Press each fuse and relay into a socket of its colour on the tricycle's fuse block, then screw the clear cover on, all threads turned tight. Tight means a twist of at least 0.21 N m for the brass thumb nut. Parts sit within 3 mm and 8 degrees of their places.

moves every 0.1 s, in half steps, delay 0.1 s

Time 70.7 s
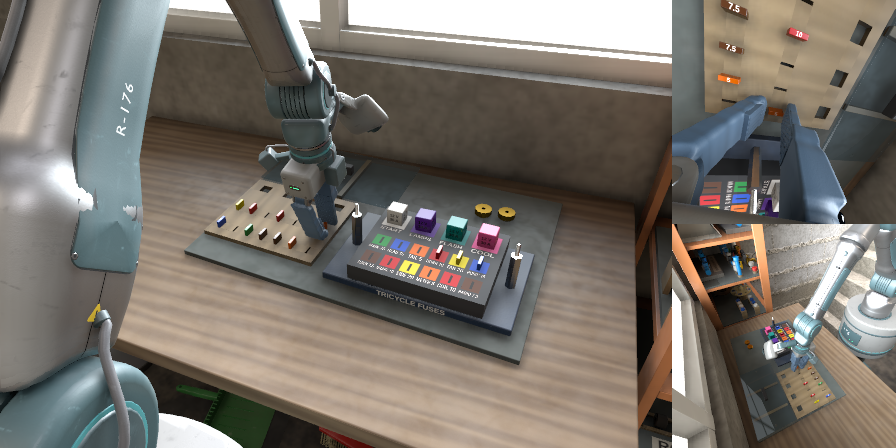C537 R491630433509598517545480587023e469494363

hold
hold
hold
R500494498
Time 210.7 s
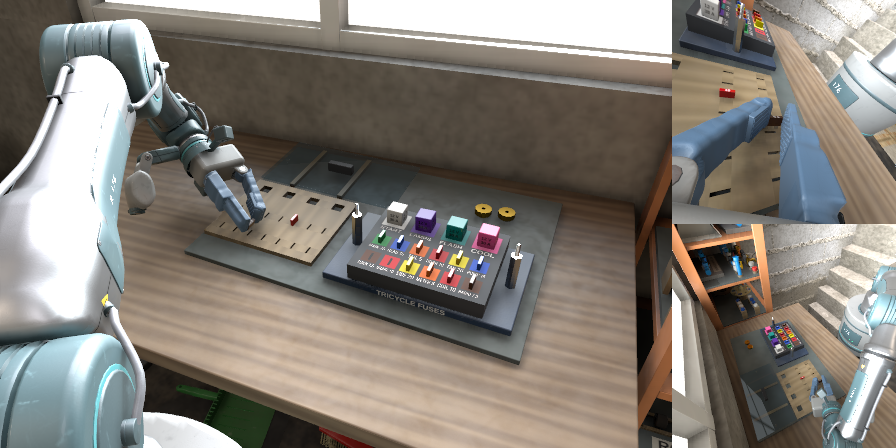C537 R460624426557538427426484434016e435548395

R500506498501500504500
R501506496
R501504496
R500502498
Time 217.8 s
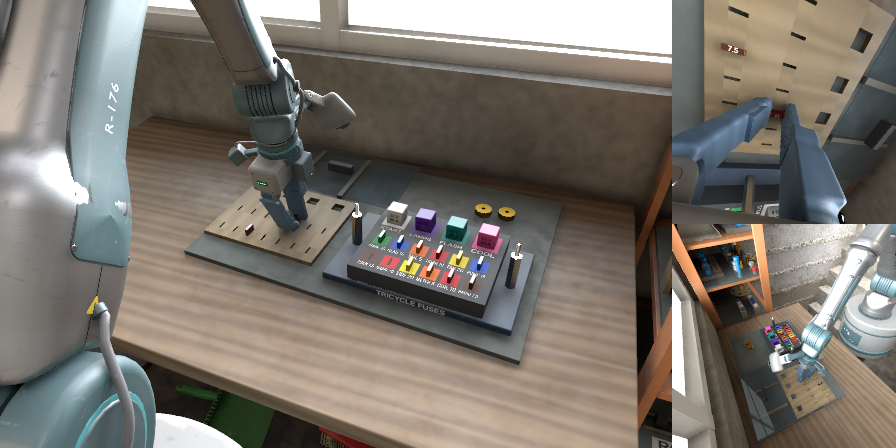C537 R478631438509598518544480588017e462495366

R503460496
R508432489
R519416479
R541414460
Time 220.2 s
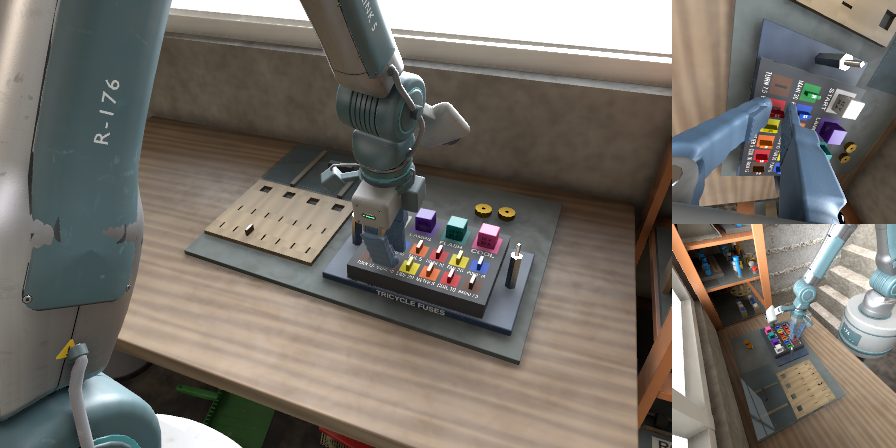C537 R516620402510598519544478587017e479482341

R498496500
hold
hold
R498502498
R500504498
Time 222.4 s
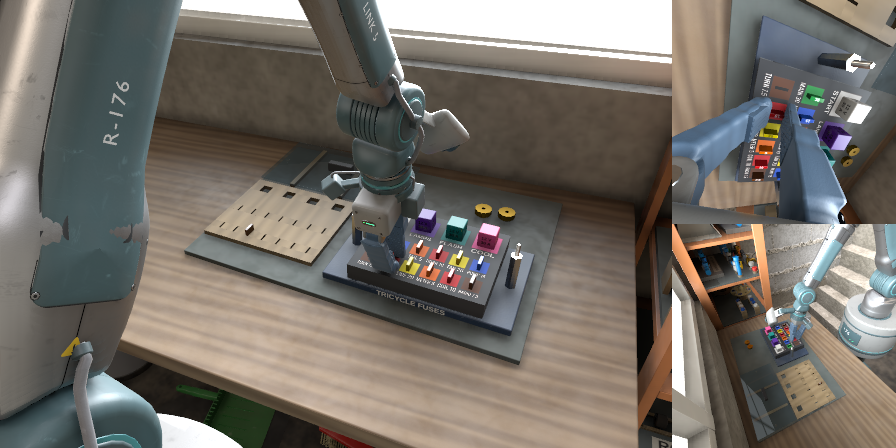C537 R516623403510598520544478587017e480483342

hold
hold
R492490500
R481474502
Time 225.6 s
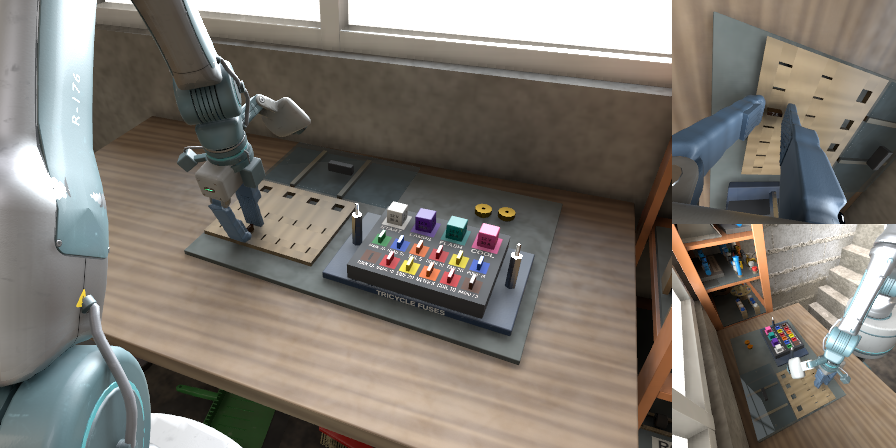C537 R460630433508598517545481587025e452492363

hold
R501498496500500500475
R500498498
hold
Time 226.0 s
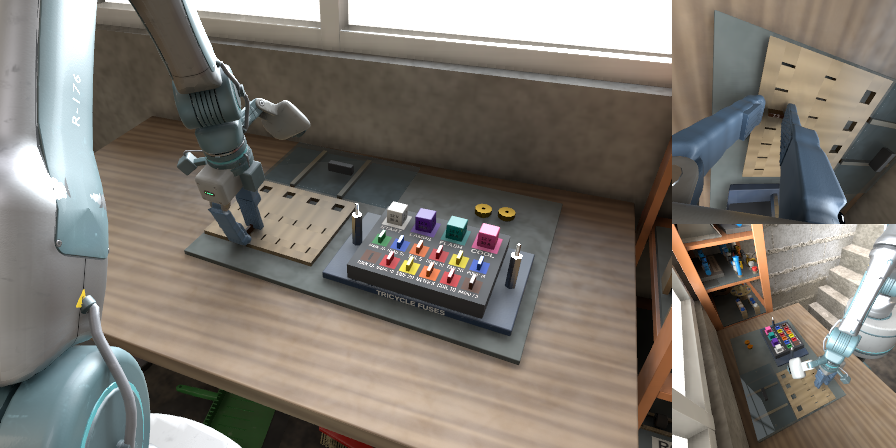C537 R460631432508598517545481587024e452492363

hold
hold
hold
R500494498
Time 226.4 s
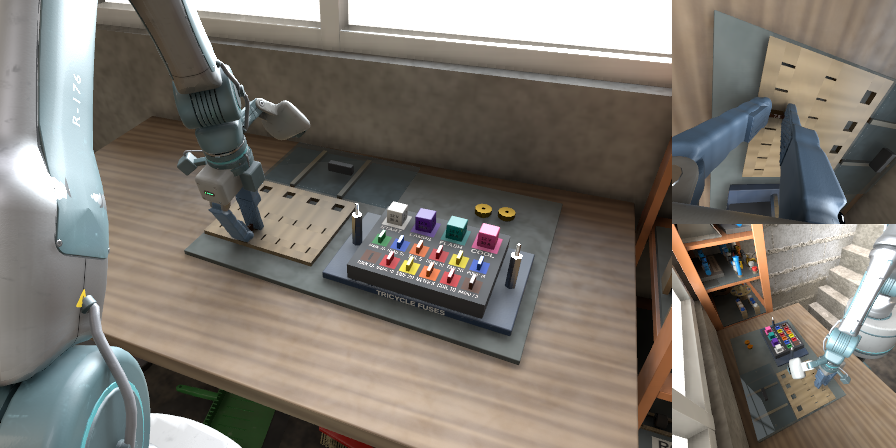C537 R460631433508598517545481587017e452492363

R500476498
R507456495
R528438481
R556432465500500498500
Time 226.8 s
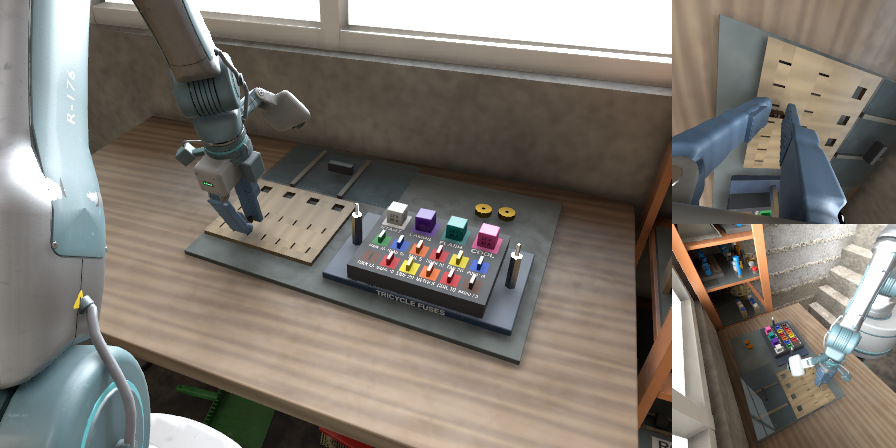C537 R462623431508598518545481587017e453488358

R588444449
R609464437500500498500
R621484431
R619494431500500498500
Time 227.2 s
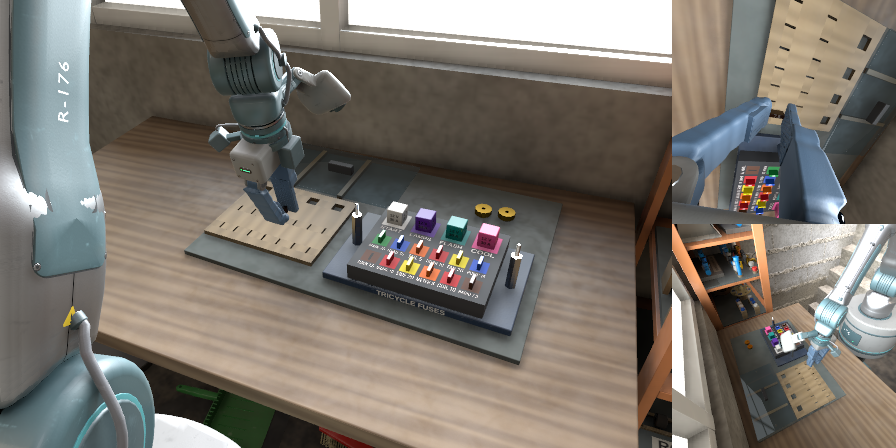C537 R483615420509598518544480587017e462481347

R610500435
R600502443502500498500
R584506452
R565510460
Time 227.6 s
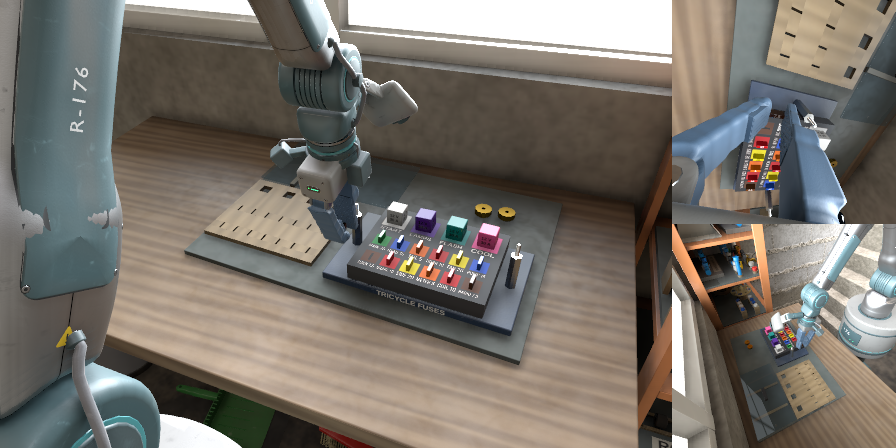C537 R503616409509598520544478587017e472480342

R540516474
R521520486
R507514495500500498500
hold
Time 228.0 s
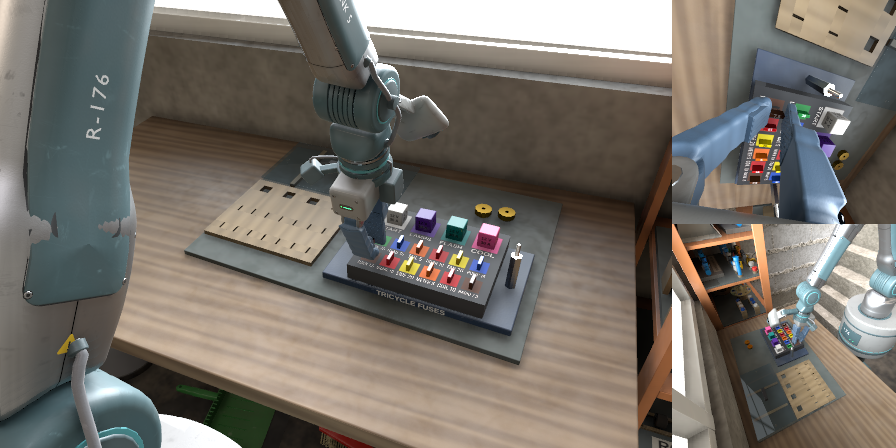C537 R510620406509598520544478587017e475481342

R498498498
hold
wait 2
R498498500
R496498499
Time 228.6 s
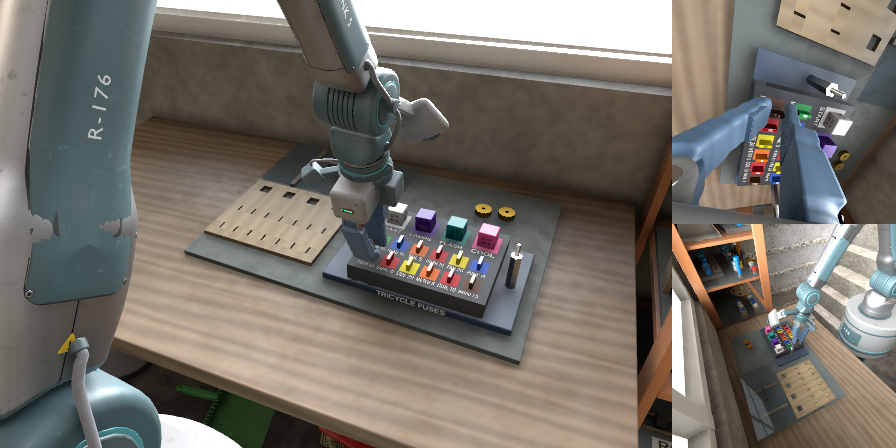C537 R510620406510598520544478587017e475481342

hold
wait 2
R500500500
R500504498
R500506498
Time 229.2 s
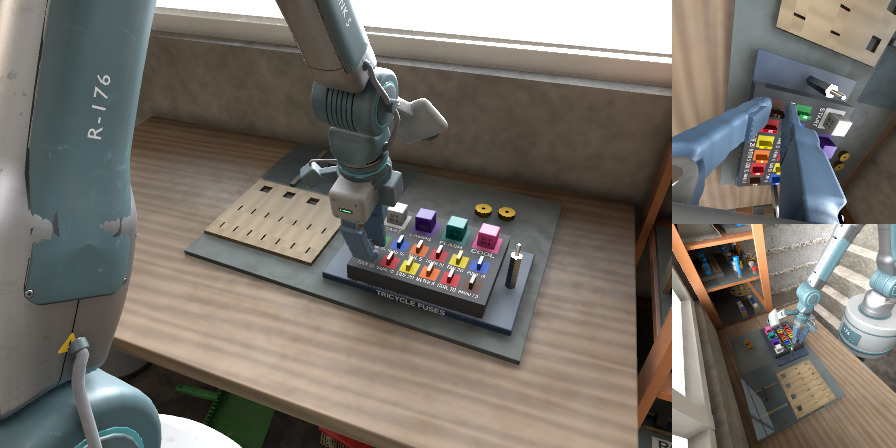C537 R509620406510598520544478587017e476482343

R498508498
R498516498
R498524498
R498530498500500502500
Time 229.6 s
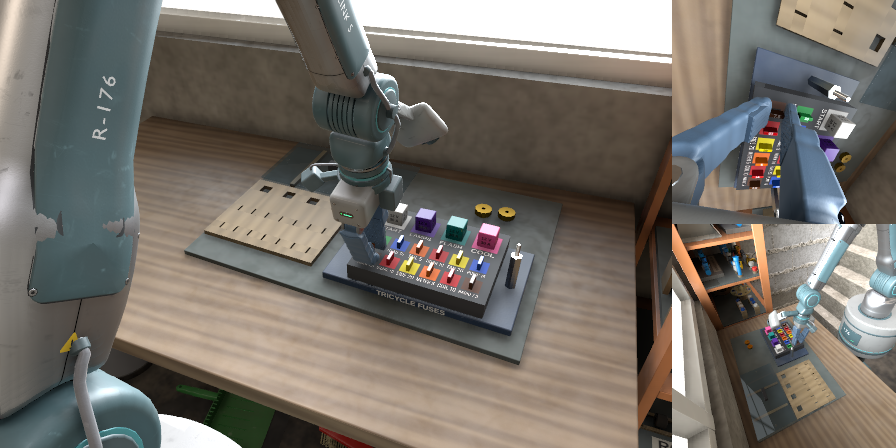C537 R509622406510597520544478587017e476482344

R498536498
R498532498
R498530498
R498520498
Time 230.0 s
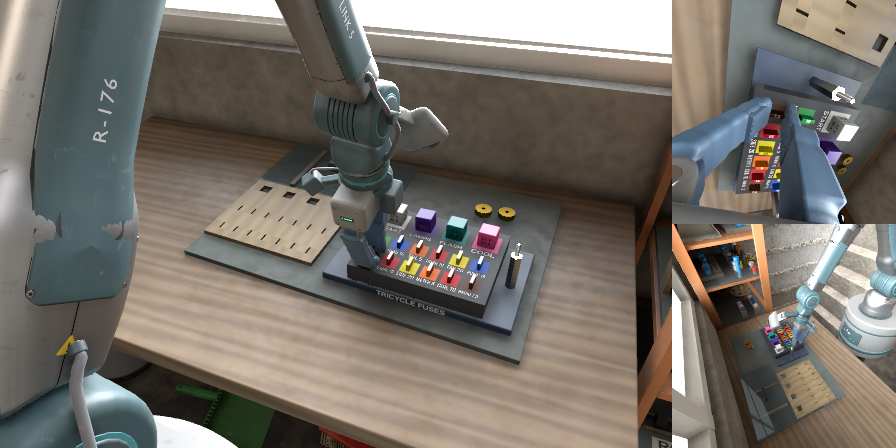C537 R509623406509597520544477587017e477483345

R498508498
R498500498
R498492498
hold
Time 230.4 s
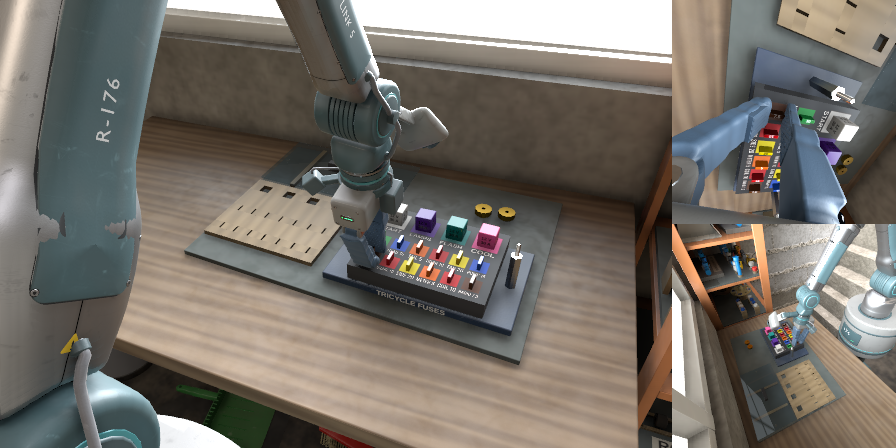C537 R509623406509598520544478587017e477483344

hold
R498492498500500500510
R498492498500500500508
hold
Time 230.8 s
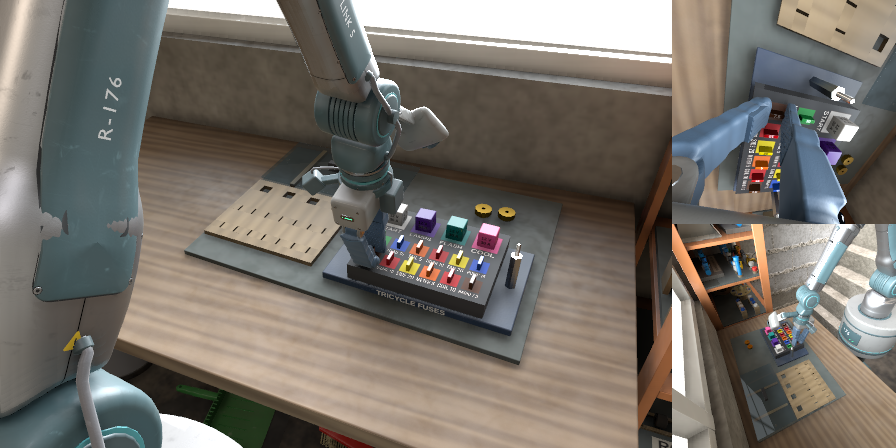C537 R509622406509598520544478587028e476482344

hold
R498494498
R496476497500492500500
R494454501498482502516
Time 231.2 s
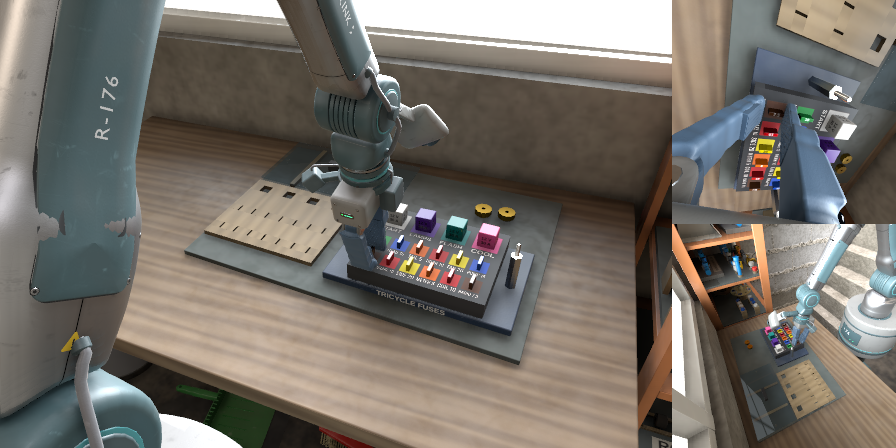C537 R509621406509598520543478588025e476482343

R486436526496466501500
R480434557494454501500
R475448591493448503500
R471466612491446502517
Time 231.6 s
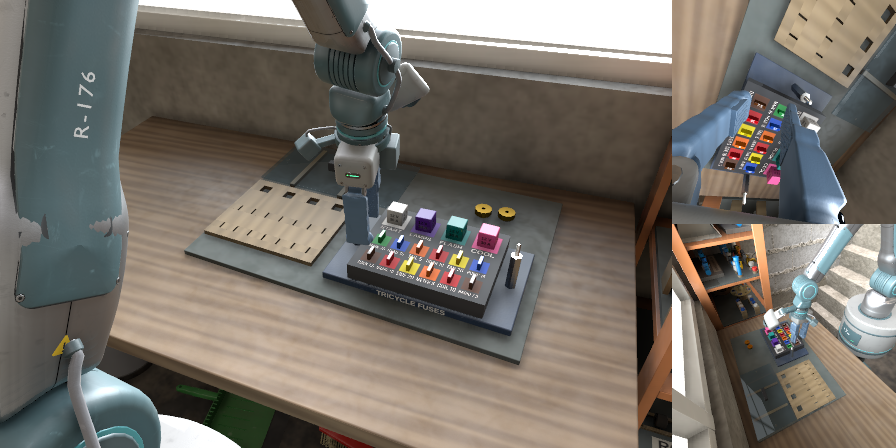C537 R506608416503598518516482597041e473481342

R470482623492446500500
R470490625494446499500
R470496623496448499500
R472500623496448499500
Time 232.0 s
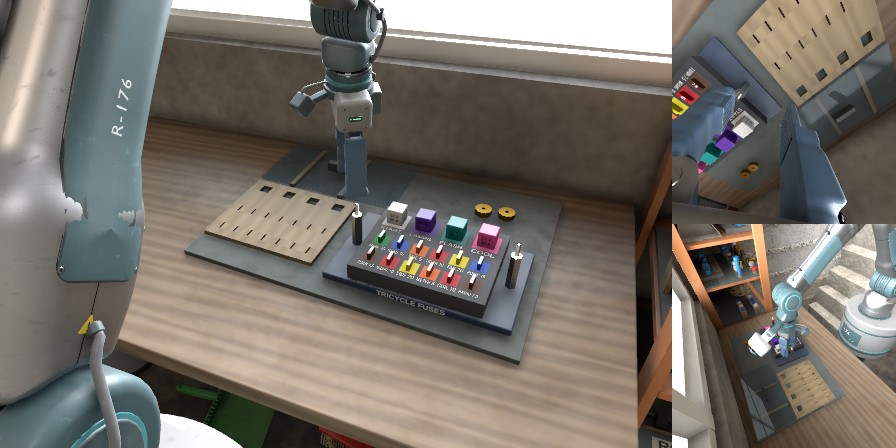C537 R499606442497599511477489597058e473491359

R472504623496446499500
R475510619496446497500
R477520610496448497500
R480530596497448495500
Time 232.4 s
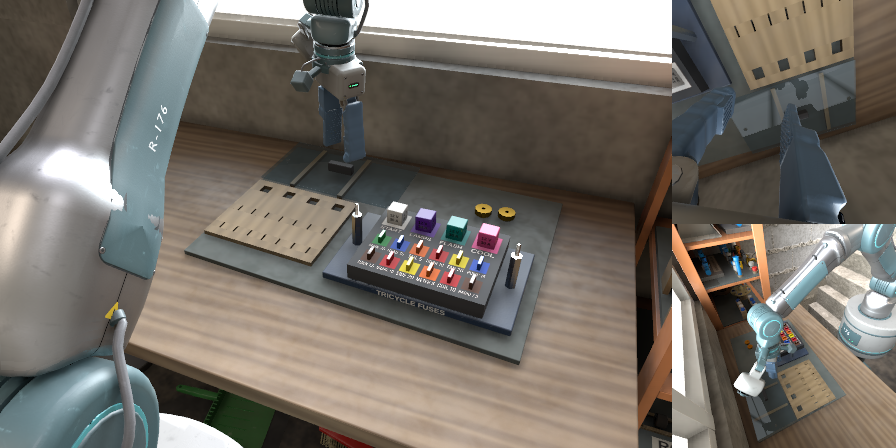C537 R494608466496600505443494582058e472511377

R485540572497446495500
R490546549497448495500
R495544525499452496500
R500536510501458496500
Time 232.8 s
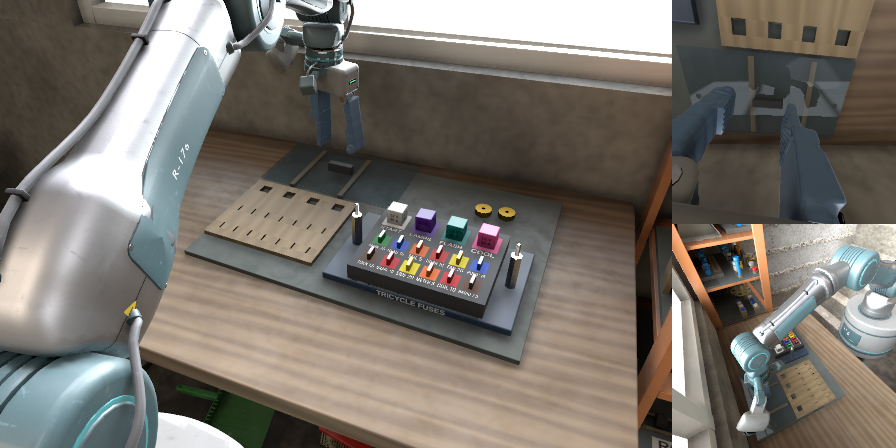C537 R491618478499600500417499555058e471529387

R502518500501474496500
hold
hold
hold
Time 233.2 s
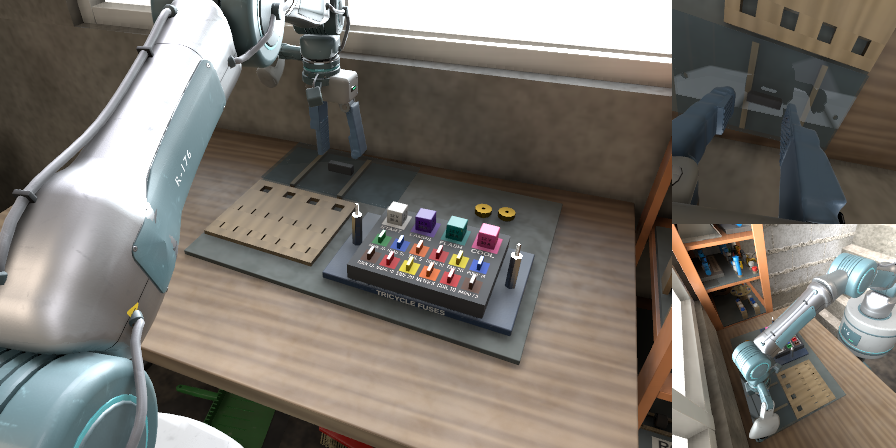C537 R491620478500600500411500545058e470531388

hold
hold
R501496496
R503496495
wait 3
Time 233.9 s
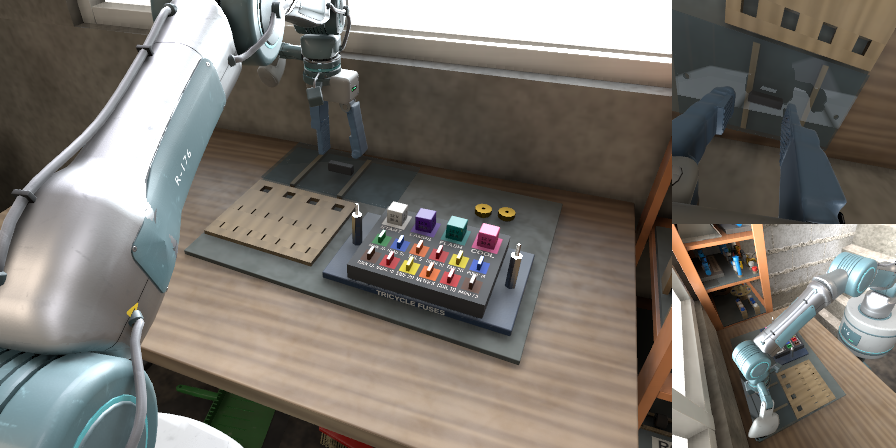C537 R491620478500600501411500545058e471530388

R499510496
R501522496
R501530496
R501528496
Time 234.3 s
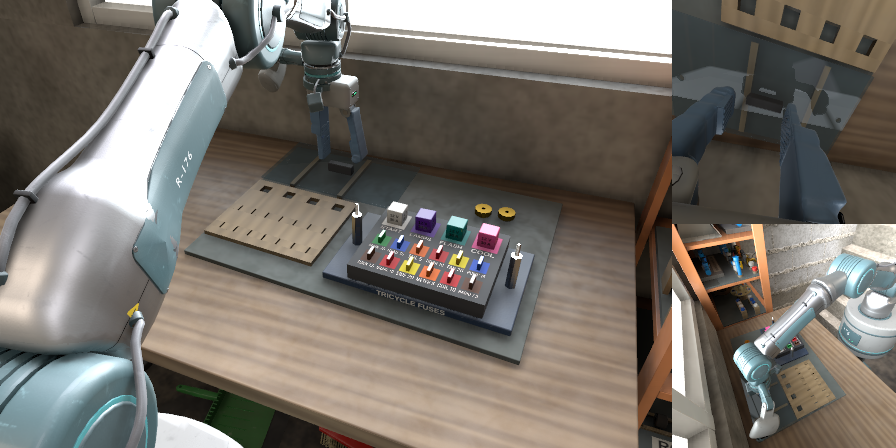C537 R491624478500600500411500545058e471532389

R501524496
R501518496
R503510496
R503502495500500500460
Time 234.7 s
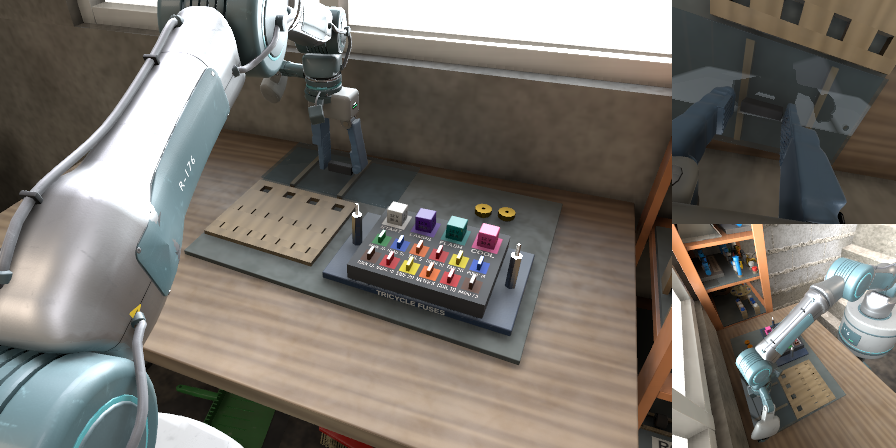C537 R491629478500600500411500545058e471534389

R503498495500500500460
R503496496500500500460
hold
R500496498500500500460
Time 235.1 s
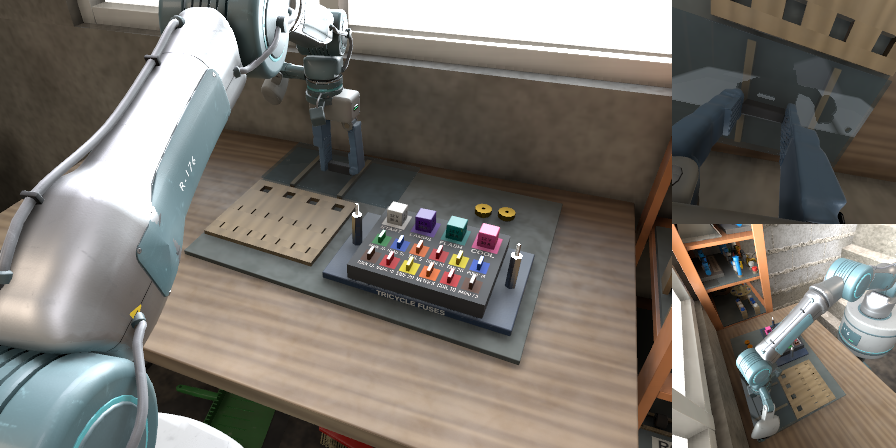C537 R492629478500600500411500545049e471534389

R501496496500500500490
R501492496500500500490
R501472496500500500490
R501446494
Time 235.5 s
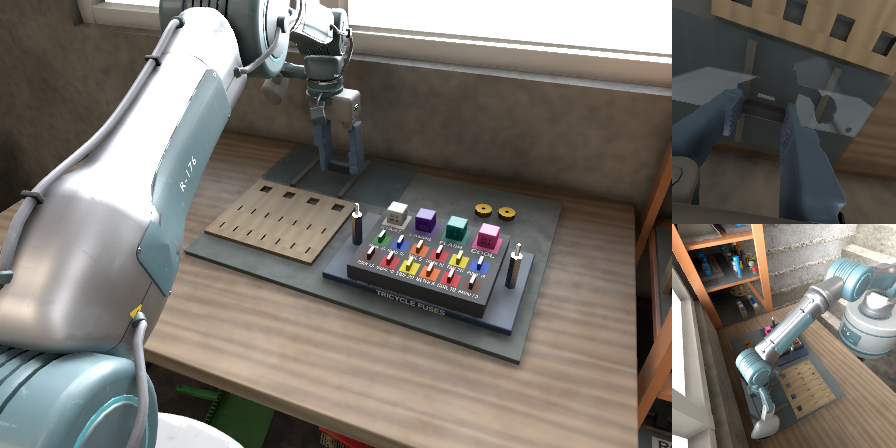C537 R492628478500600500411500545049e471533389

R508416481
R516400461
R530400433
R542418407
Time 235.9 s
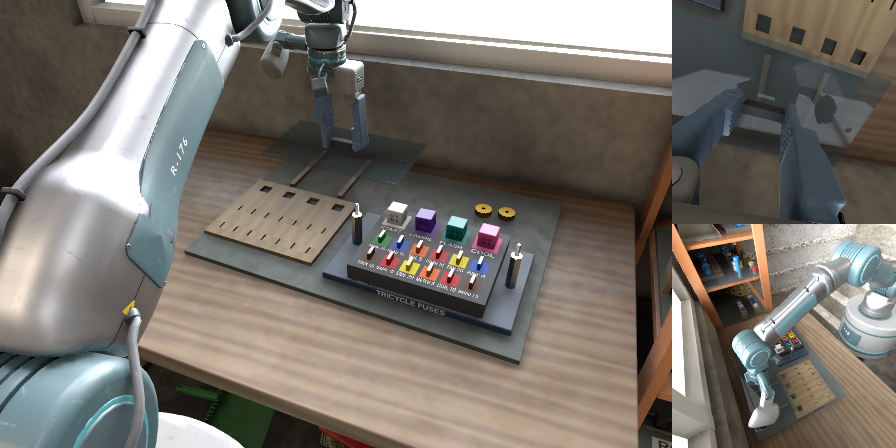C537 R495610471500600501411500545049e472518382

R550444388
R556466379
R557484375
R557492375
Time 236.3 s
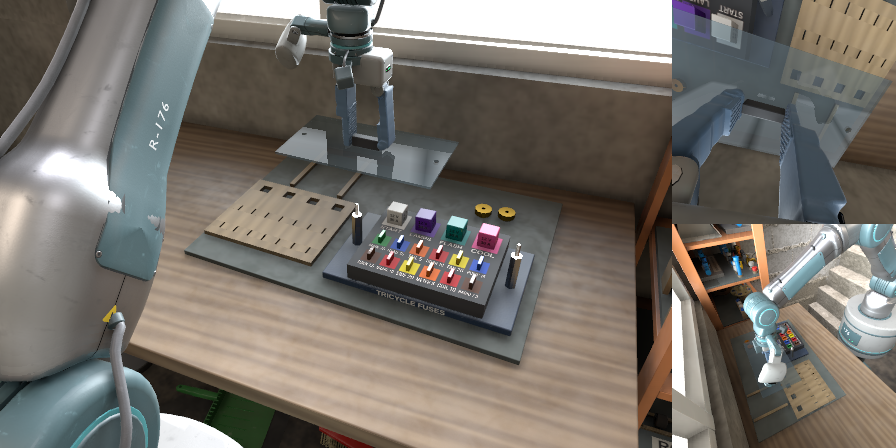C537 R506602448500600501411500545049e476499365

R557496375
R554498376
R550500386
R545502399
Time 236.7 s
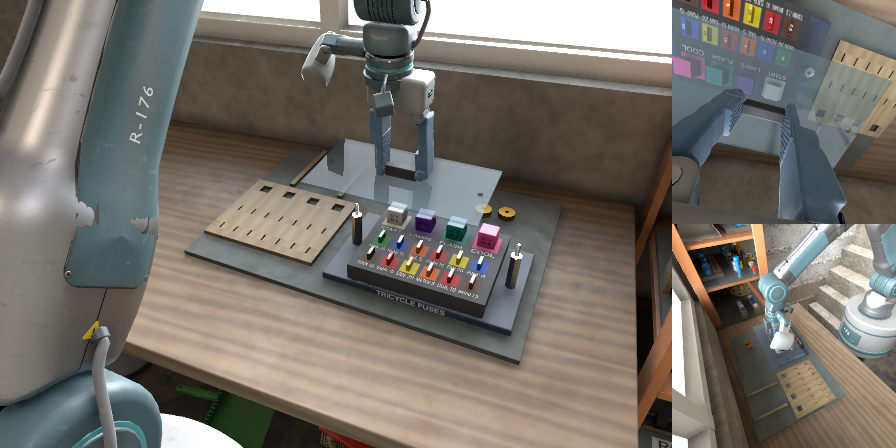C537 R518603423500600501411500545049e479488351

R537506418
R528508434
R517514457
R509516477
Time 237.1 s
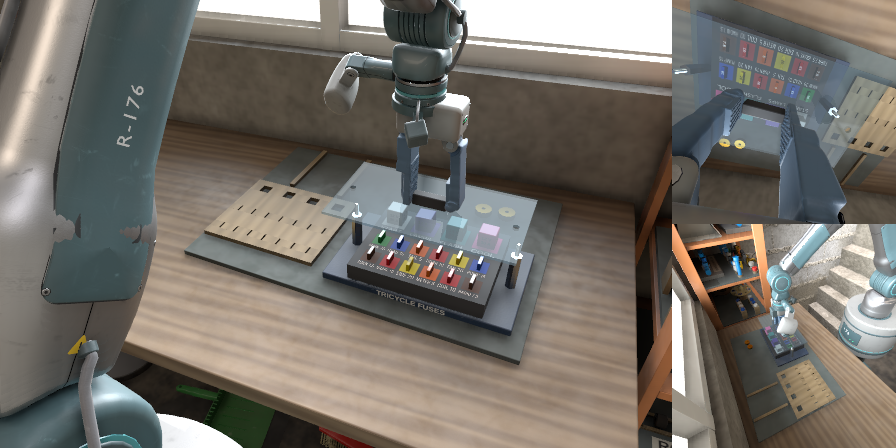C537 R524605409500600501411500545049e482485345

R502512492
hold
hold
hold
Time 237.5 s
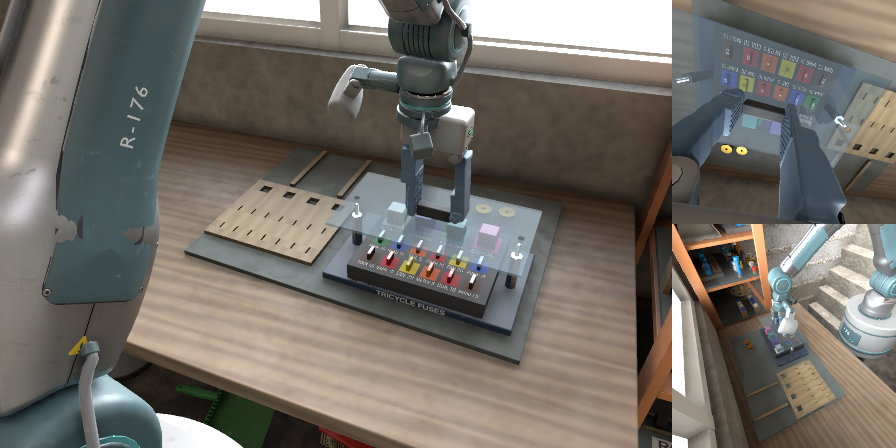C537 R525607409500600500411500545049e482485345

hold
hold
R498498500
R498498502
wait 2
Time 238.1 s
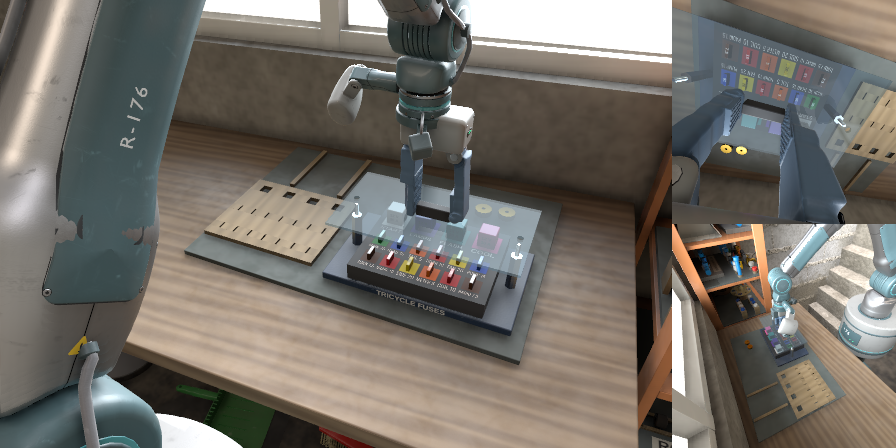C537 R525607409500600500411500545049e483485345

hold
R498500498
R499504496
R499508496
R498508498
R498512500
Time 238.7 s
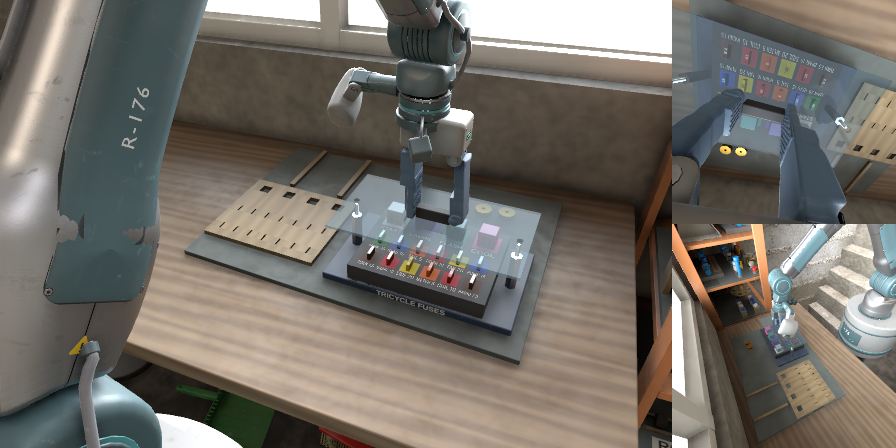C537 R525609409500600500411500545049e483486346

R498514500
R498516498
R498514498
R498510498
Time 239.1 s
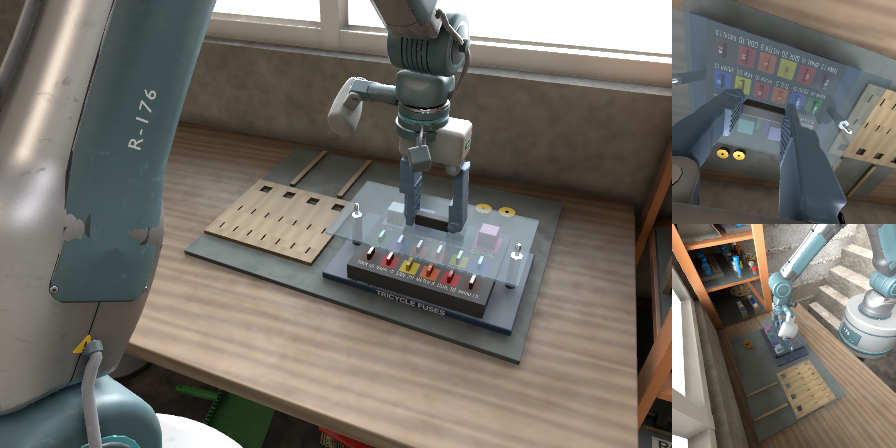C537 R525612409500600500411500545049e484487348

R500506500
hold
hold
hold
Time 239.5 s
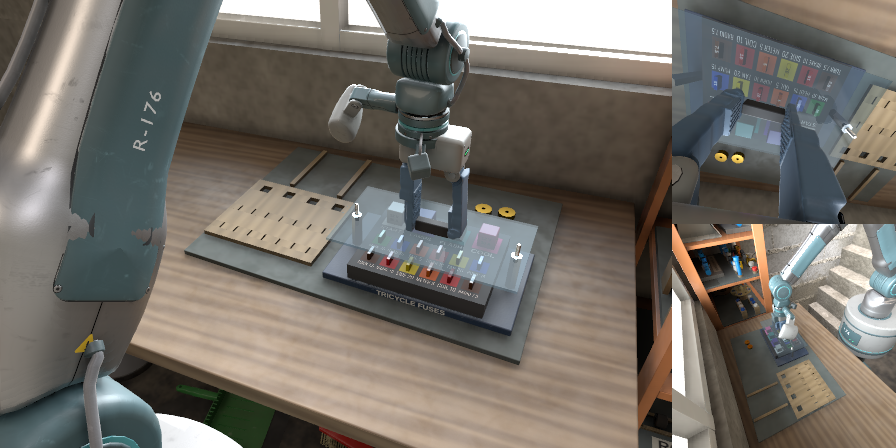C537 R525614409500600500411500545049e484488348

R498498498500500500510
R498498498500500500509
hold
R498496500
R498490500
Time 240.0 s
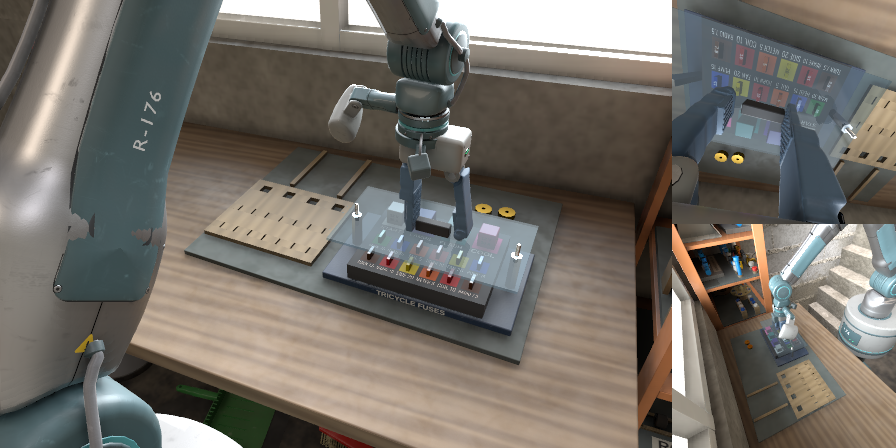C537 R525614409500600500411500545058e484488348

R496484501
R499470504500494500500
R508460510500484500488
R533464529502466502500
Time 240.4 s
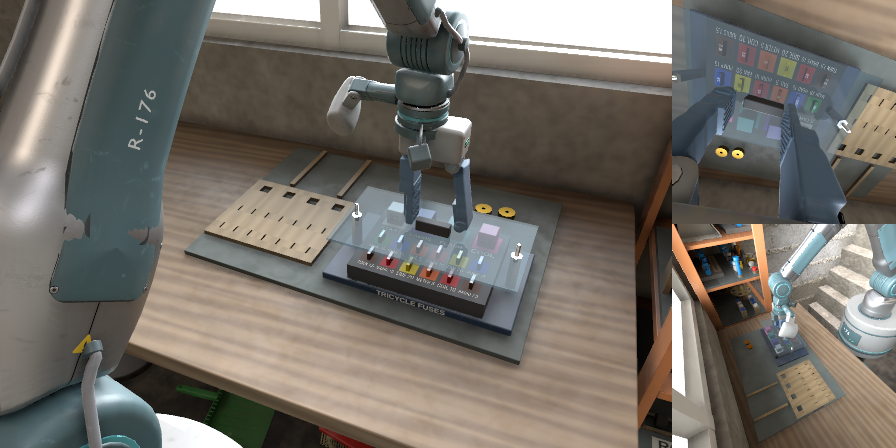C537 R525609410500600500409500541046e483487347

R557478549502452502489
R578492567501442504500
R585496575499440504500
R586506577500440502500
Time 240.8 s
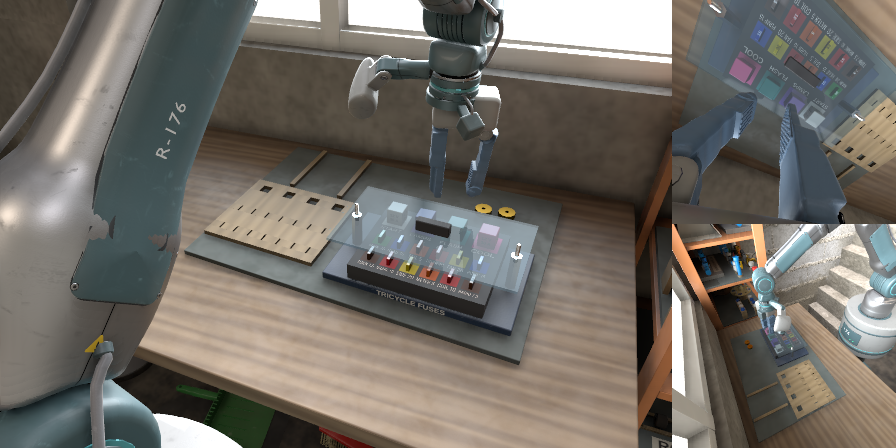C537 R540606423497600500400497504035e492497355

R581518572502440502500
R569538559502440502500
R554554544502442502500
R531562527500442502500
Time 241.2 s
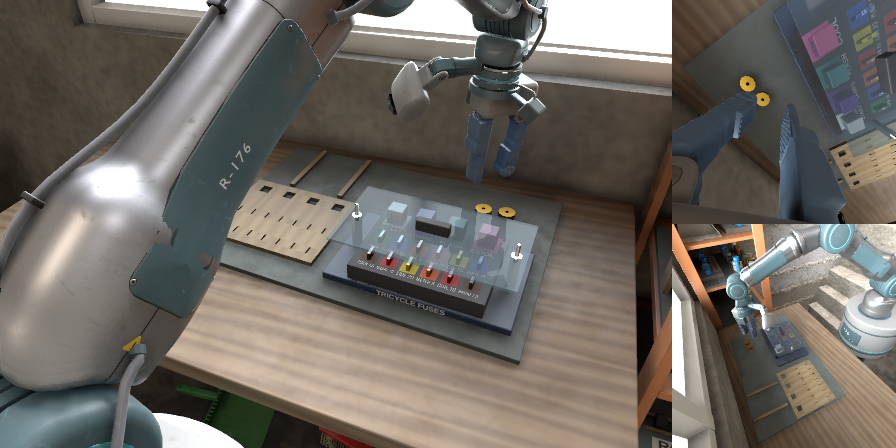C537 R554613436495600498408495462035e503517365

R514560513500442502500
R501548504500444500500
R498536500500452500500
R496518497500472500500
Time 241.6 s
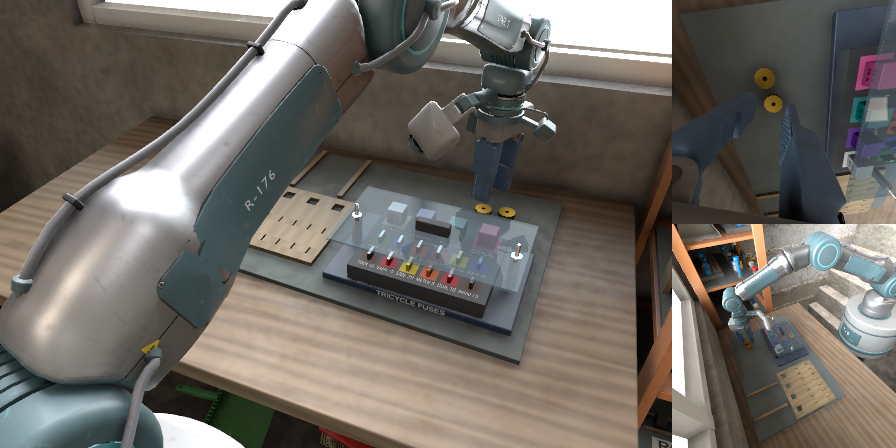C537 R556624438495600495429493430035e506526370

R498506498500490500500
hold
hold
R498506500500500500500
R498516498500498500500
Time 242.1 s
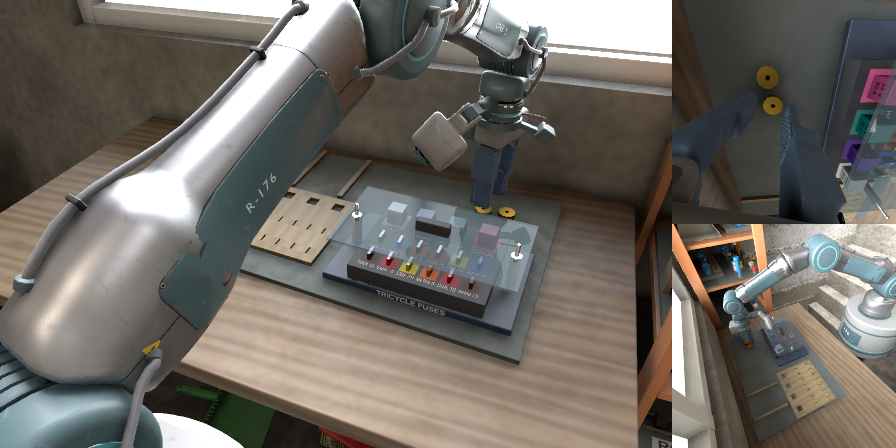C537 R556625438495600495432493427035e506527370

R496524497
R496522497500498500500
R496518499
R498516500
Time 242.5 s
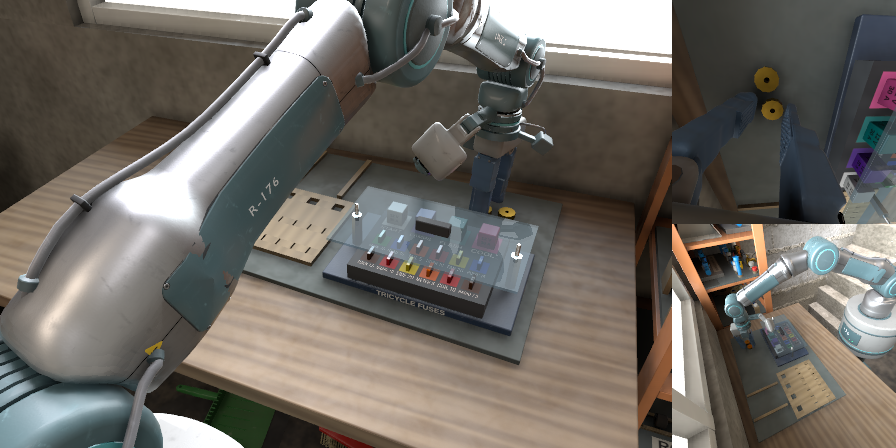C537 R556630438495600495434492426035e506529371

R498510500
R500504500500500498465
hold
R498498500500500500500
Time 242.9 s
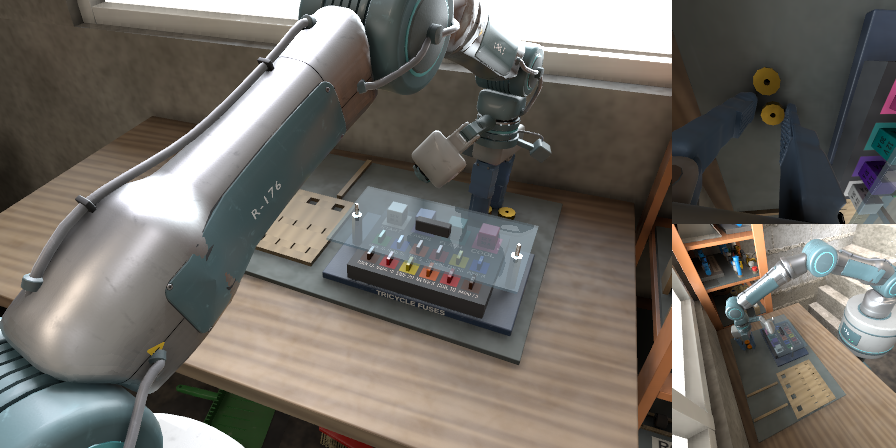C537 R556632438495600495434493426030e507530371

hold
R498494498
R498472498500492500500
R495446497500482500500
